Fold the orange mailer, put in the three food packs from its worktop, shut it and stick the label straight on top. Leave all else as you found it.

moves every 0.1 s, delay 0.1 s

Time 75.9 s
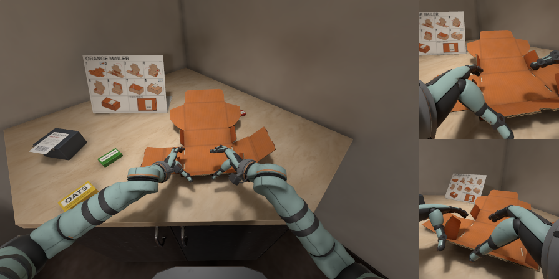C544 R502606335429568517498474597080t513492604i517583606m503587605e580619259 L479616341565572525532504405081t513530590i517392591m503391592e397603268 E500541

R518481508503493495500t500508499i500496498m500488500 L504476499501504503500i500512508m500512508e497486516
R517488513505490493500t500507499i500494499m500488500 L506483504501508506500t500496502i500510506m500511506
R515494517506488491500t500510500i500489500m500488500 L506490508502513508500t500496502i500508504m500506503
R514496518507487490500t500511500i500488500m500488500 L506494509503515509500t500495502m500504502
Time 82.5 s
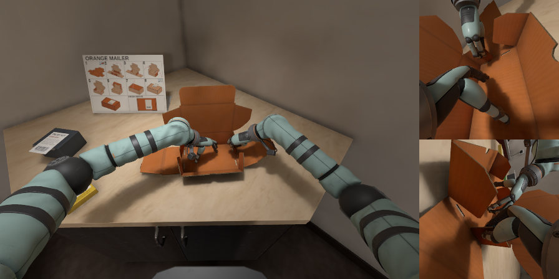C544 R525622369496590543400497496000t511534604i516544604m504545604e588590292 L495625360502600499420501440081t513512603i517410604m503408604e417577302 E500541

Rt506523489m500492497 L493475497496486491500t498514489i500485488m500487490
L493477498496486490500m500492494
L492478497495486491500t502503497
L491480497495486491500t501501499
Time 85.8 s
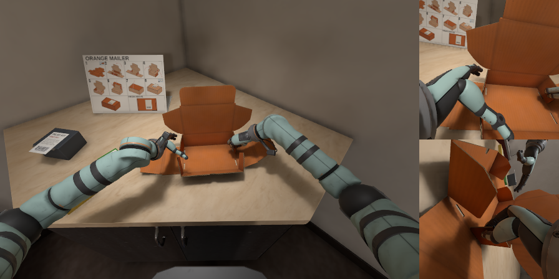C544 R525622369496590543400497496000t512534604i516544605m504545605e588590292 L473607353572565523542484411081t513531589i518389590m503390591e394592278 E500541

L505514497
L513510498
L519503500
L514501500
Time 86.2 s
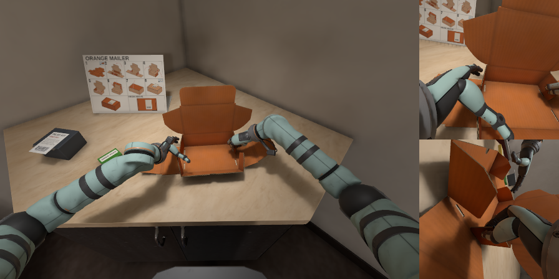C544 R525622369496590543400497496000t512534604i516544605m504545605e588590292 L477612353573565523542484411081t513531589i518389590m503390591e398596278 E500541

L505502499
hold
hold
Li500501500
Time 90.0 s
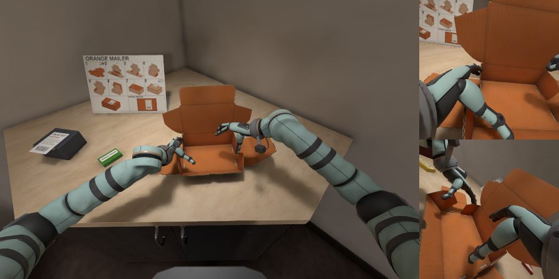C544 R514602354465593508431468565081t513489603i518589604m504589605e596590288 L479613354572565525542488410081t513531589i519389589m504389591e399598278 E500541

R489501488491512510500e494516490 Li486510505m500502501
R489501489491512509500
R489502489491512509500 Li487511504
R489503489491512510500 Lm501501500
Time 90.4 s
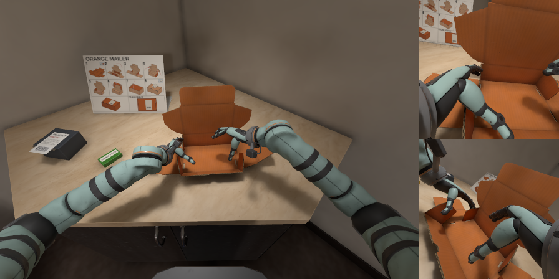C544 R509602349452588503449469580081t513489603i518589604m504589605e593596284 L479613354572565525542488410081t513531589i518389590m503389591e399598278 E500541

R489503489490512510500
R489503488490512509500
R489502488491512509500
R489503489491512509500 Lm502500500
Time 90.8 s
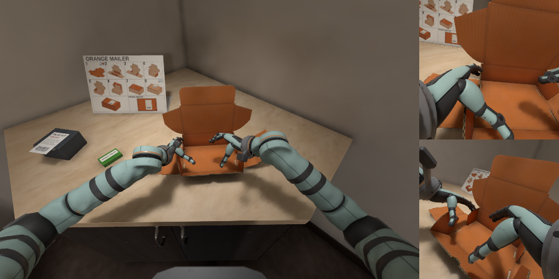C544 R504604344440580501469476592081t513489603i518589604m504589605e589604279 L479614354571565525542488410081t513531589i518390589m503390591e399598278 E500541

R489505489491512509500
R489511491493509508500
R489519493496506505500 Li486510505
R490527497498503502500
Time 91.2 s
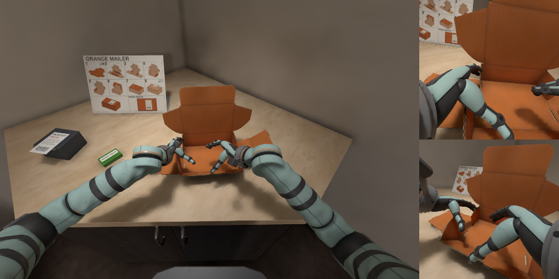C544 R499607340430571502488486598081t513489603i518589604m504589605e583612272 L479614354572565525542488410081t513531589i518390589m504390591e399598278 E500541

R491529502501501501500
R494514512505500500500 Li487511504m501501501
R497496521508500500500
R499488523509500501500
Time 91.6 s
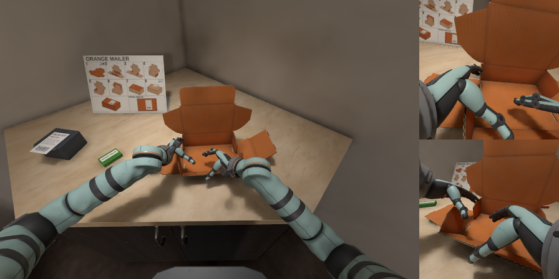C544 R495617342428570505491484598081t513489603i518589604m504589605e579615268 L479613354571565525542488410081t513531589i518390590m504389590e399598279 E500541

R499487523509500501500
R498489522508501500500t497504501
R498492519506501500500t496505502
R499496511t496505502
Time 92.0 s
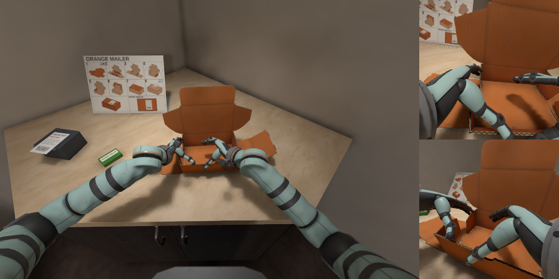C544 R494612352428568514492472596081t516486602i518589604m504589605e577613274 L479614354571565525542488410081t513531589i518390590m504389591e399598279 E500541

Rt496505502
Rt496505502
hold
Rt496505501
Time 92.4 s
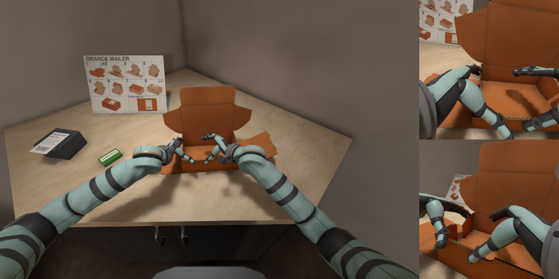C544 R494611354428568515492470595081t514488603i518589604m504589605e576612275 L479614354572565525542488410081t513531589i518390590m504389591e399598279 E500541

L501506499497500499500
L501511500503500501500
L501515500509500504500
Rt498504501 L501513500505500503500
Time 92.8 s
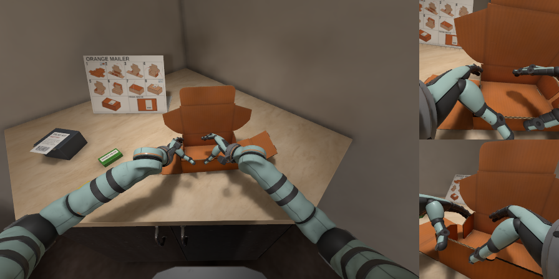C544 R494611355428568516492470595081t512490603i518589604m504589605e576612275 L479614355570565528542494410081t513531589i517391590m504390591e399599277 E500541

R502498500
R511494494498500500500t499504501 Li488509504
R522491488496500500500t500503501 L501506500496500498500t501500500
R534492492497500500500t501499500 Lt501500500m500500501
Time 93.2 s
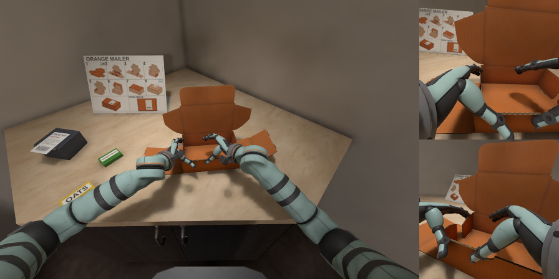C544 R497610352428568514492472596081t510493604i518589604m504589605e581612274 L479616355567566534542503410081t513531588i517391590m504390591e400602275 E500541

R543495498t502497500 Li488509504
R547498503t502497499
R549499505 Lm500501500
R549498506
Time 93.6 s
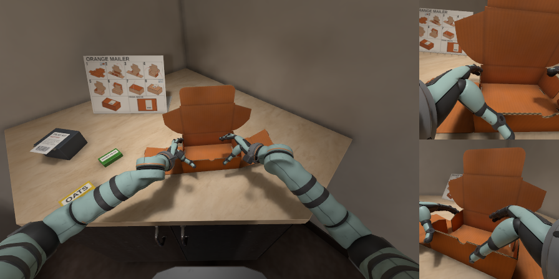C544 R513608352428568513492473596081t512490603i518589604m504589605e593608271 L479616355568565534542503409081t514531588i517390590m503389591e400602275 E500541

R548498506 Lt500500501i489509504
R548497505501500500500
R548495505e529477488 Lt499500501
R548493505e524478488 Lt499500500
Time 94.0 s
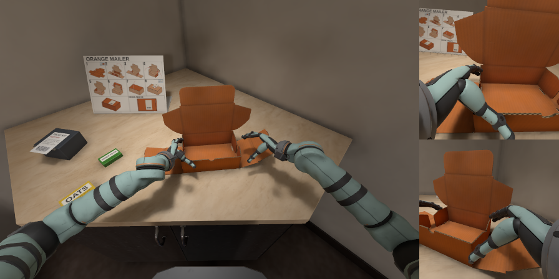C544 R535607354428568514492472596081t513490603i518589604m504589605e609598266 L479616355568565534542503409081t514531589i517390590m503389591e400602275 E500541

R548493505e520481488
R547496506501500499500e513488489
R546501508502500498500 Li490509504
R542508512504500498500
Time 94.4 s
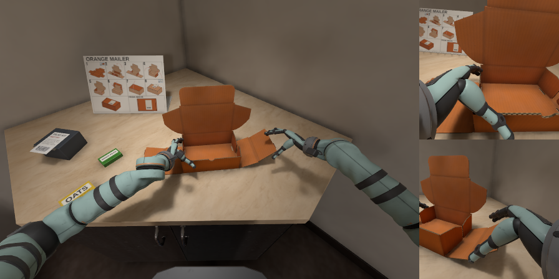C544 R557605356428568515492471595081t513490603i518589604m504589605e618590260 L478616355568565534542503409081t513531589i517390590m503389591e400602275 E500541

R534516514506501498500
R520527516506501498500
R506533516506501498500 Lm501501501
R499523510504501499500 Li491509504
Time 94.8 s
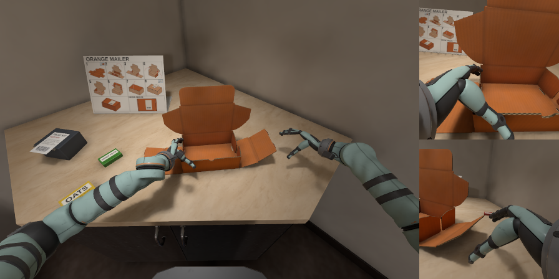C544 R572612362430568520492464593081t513490603i518589604m504589605e614595260 L478616355568566534542503409081t513531589i517390590m503389591e400602275 E500541

hold
R498500501 Lm501502500
hold
Lm500501500
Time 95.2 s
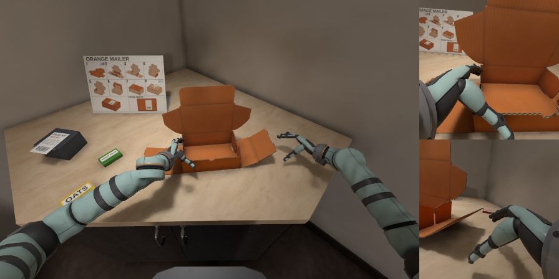C544 R572618365431568523492461592081t513490603i518589604m504589605e610599261 L479616355568565534542503409081t513531589i517390590m504389591e400602275 E500541

hold
hold
R499499501 Lm500501501
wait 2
R487510509501498500500 L500505503
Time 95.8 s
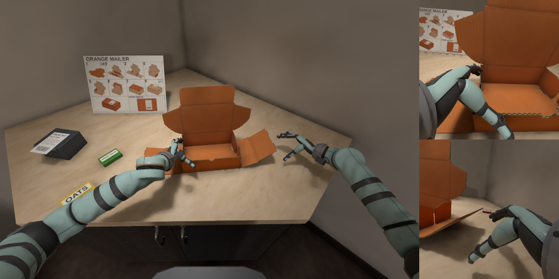C544 R572618365431568523492461592081t513490603i518589604m504589605e610599262 L479616355568565534542503409081t513531589i517390590m504390591e400602275 E500541

R474518516502497500500 L499505504495500498500t500500499i491509504
R469509512501497500500
R470495504502498500500 L499506503i491507504m500499500
R475482499505497500500 L500506502496500498500i491507504
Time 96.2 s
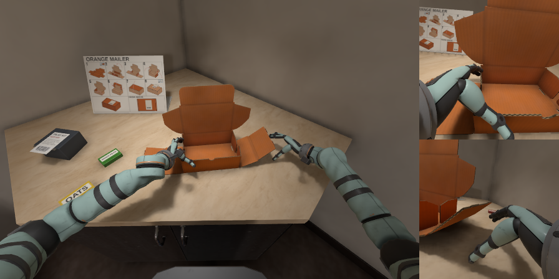C544 R562623369429567522489459591081t513490603i518589604m504589605e603602267 L478616355568566534543502410081t513531588i518391590m504390591e400601276 E500541

R478472497507495500500 Li491507504
R477472497507494501500 Lt500500501
R473475498507493501500
R469480498509491501500
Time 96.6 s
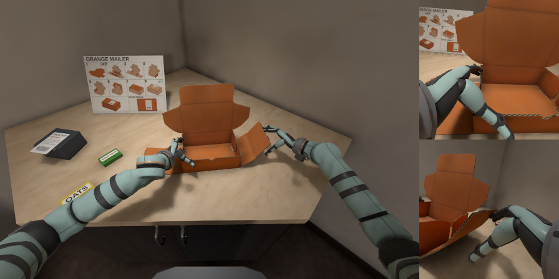C544 R552612368427565523483450585081t513490603i517589604m504589605e603602268 L478616355568565534543502410081t513531589i518390590m504389591e400601276 E500541

R467486497511490502500
R466491497512489503500
R465494498511489503500
R463498498510489504500i501501500
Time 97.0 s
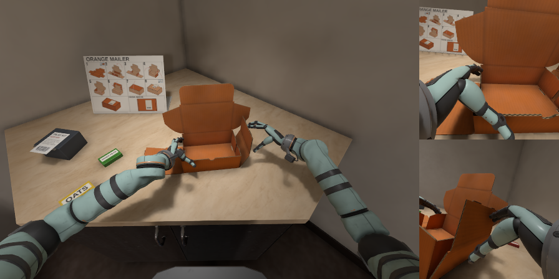C544 R537606366422559522472436572081t513490603i517589604m504589605e595606271 L478616355568565534543502410081t513531589i518390590m504389591e400601276 E500541

R466500498508489504500
R479500499505493502500 Lt499499500
hold
hold
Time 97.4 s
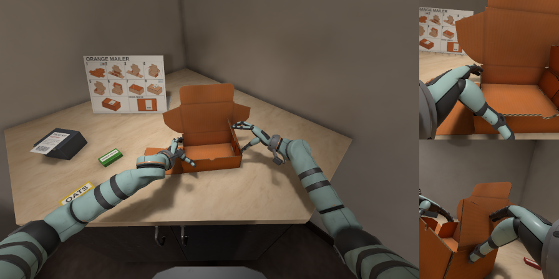C544 R526606365417553518467428561081t513489603i518589604m504589605e585609275 L479616355568565534543502410081t513531589i518390590m504389591e400601276 E500541

hold
R499500501
Li490508504
hold
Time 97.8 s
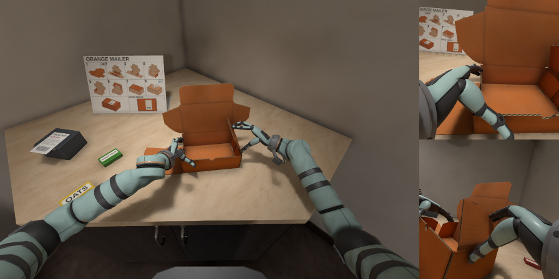C544 R526606365417553518467428561081t513489603i518589604m504589605e585609275 L479616355568565534543502410081t513531588i518390590m504389591e400601276 E500541

R499501501
hold
hold
hold
R497501503499497496500t500507502i500495501m500495500
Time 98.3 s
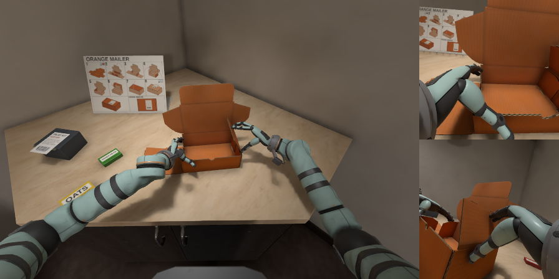C544 R526606365417553518467428561081t513489603i518589604m504589605e585609275 L479616355568565534543502410081t513531588i518390590m504389591e400601276 E500541

R495502504498493492500 Li490508503
R495502504498492490500i500495501m500495500 L499506502
R495502503498492490500i500498500m500495500
R494502502499493489500t500503500i500500499m500495500
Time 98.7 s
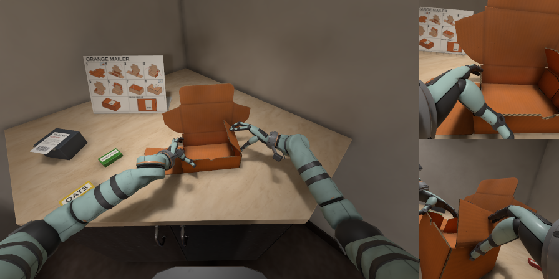C544 R525607365421561510455433559077t513494604i518583606m504585605e586605280 L478616355568565534543502410081t513531588i518390590m504389591e400601276 E500541

R494503503499493488500t500503500m500495500 Lt499500501
R494503503499493486500i500501499m500495500
R494503503500493485500t500501500i500502499m500495500
R494504503500493485500t500496499i500507498m500495500 Li490507504
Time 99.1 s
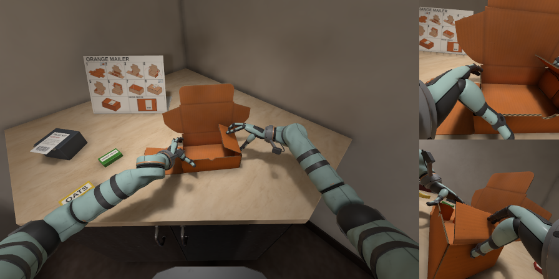C544 R523609366433574501438443554071t513497605i518580607m504581605e587598286 L478616356568565534543502410081t513531589i518390589m504389591e400601276 E500541

R495504503500493484500m500494500
R495504502500493482500 Lt499499500
R495504502501493482500m500494501 L500506502495500498500
R496503502502493483500
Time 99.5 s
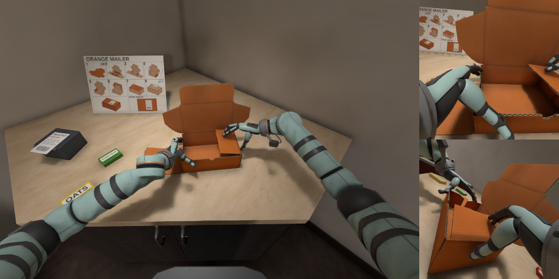C544 R522611367453588496420460546075t513494604i518585606m503578605e587591293 L478616355568565534543502410081t513531589i518390590m504389591e400601276 E500541

R497503502502493482500m500495500
R497504502502493482500m500495500 Li489508504
R497504502503492483500m500495500
R498504502503491484500m500495500
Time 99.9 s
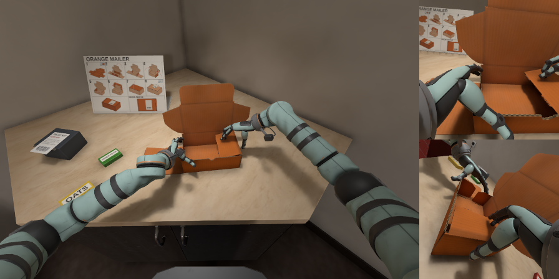C544 R521614367482598496407484534073t513494604i518586605m503574605e583582300 L479616356568565534543502410081t513531589i518390590m504389591e400601276 E500541

R499504501503491484500m500495500
R499503501504491484500m500495500
R499503501505490484500m500495500
R500504501505490485500m500495500
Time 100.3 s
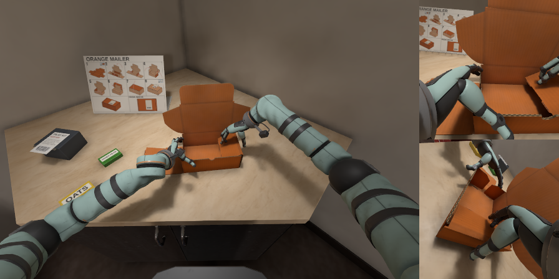C544 R522615368503600500402503522072t513494604i518586605m503570605e580578303 L479616356568565534543502410081t513531589i518390590m504389591e400601276 E500541

R500504501506489486500m501495500 Lt500500501
R501504500507488488500m501495500 Lt500500501
R502503500508487490500t500509502i500497501m501498500 Lt499500500
R503503500509488494500
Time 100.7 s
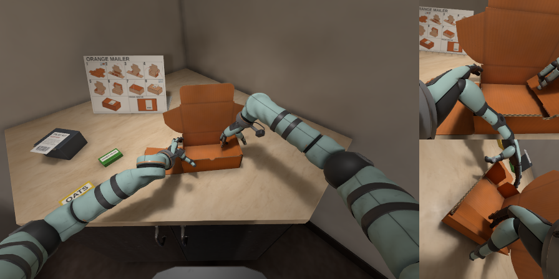C544 R522617368523596513403522506070t513494604i518586605m503567605e577575306 L479616356568565534543502410081t513531590i518390590m503389591e401601276 E500541

R503503501509489499500 Lt500500499
R504504501508492505500 Lm500501499
R505504502507495509500
R504505503507497511500
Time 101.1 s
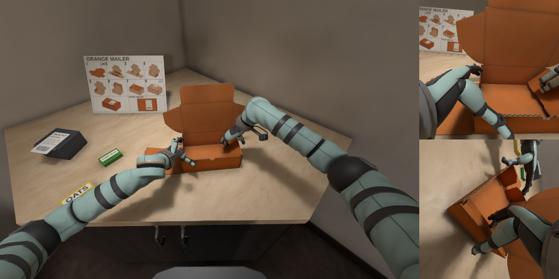C544 R524618368521593530403524494061t513502606i518583606m504567605e581578303 L479616356568565534543502410081t513531589i518390590m503389591e401601276 E500541

R504506504507498512500 Lt499500500
R503508505506498513500 Li489509504m500499501
R502510505507499512500
R502514505508500508500 Lt499500500
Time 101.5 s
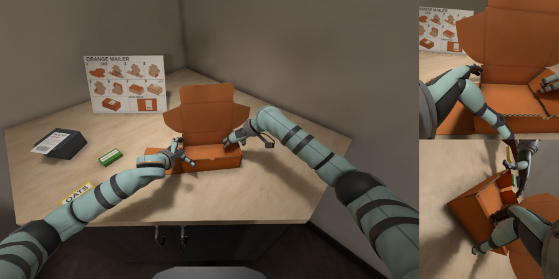C544 R524620370503592540401507491061t513502606i518583606m504568605e585585298 L479616356568565534543502410081t513531589i518390590m503390590e401601276 E500541

R502515505508501505500 L500506501
R501508503505501505500
R501500501501500506500i500499500
R501497501500500507500t500502500m500498499
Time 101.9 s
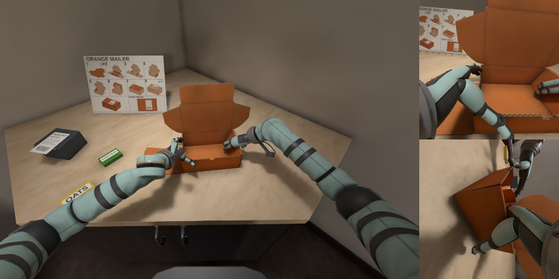C544 R525625371494587549400498492061t513502606i518583606m504568605e587592292 L479616356568565534543502410081t513531589i518390590m503389591e400601276 E500541

R501496501500500508500t500503500i500498500m500497499 Li488509504
R500497501499500505500t500504500i500498501m500496499
R500499501t500505500i500497501m500495499
Rt500505500i500496501
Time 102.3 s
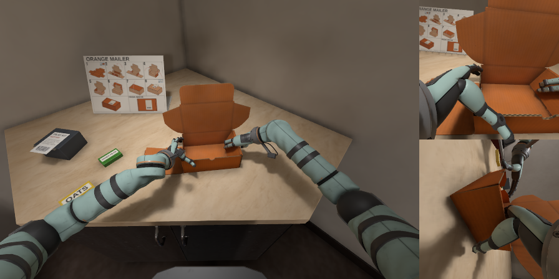C544 R525624371485586549401488492057t513505606i518581607m504568605e587593291 L479616356568565534543502410081t513531589i518390590m503389591e400601276 E500541

Rt500505500m500494499
Rt500505500i500497500
Rt500505499i500497500m500494499 Lt499500501
Rt500506499i500496500m500493499
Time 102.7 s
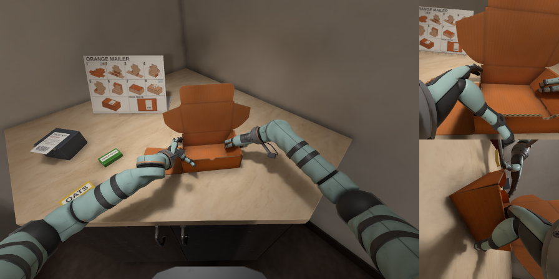C544 R525624371485586549401488492048t513511606i518576608m504567605e587593291 L479616356568565534543502410081t513531589i518390590m503389591e401601276 E500541

R500500501500500499500t500506499i500495500m500492499
R500500501500500498500t501514496i500487497m500483498 Lt498499500
R500500500500500498500t501514496i500487497m500483498
R501500500t501513496i500488497m500484497
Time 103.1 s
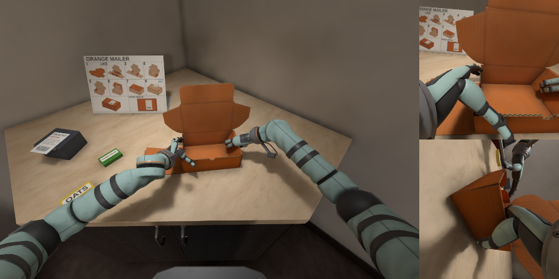C544 R525624372486586549401489491032t513520605i517568607m504562605e587593291 L479616355568565534543502410081t512531589i518390590m503389591e401601276 E500541

R502501501500501498500t501513495i500489497m500480495 Lt500499500
R502501501500501498500t501513496i500490498m500480495 Lt501500500
R502501501500500498500t501514495i500490498m500480494 Lm500501500
R503502502500500498500t501516494 Lt499500500
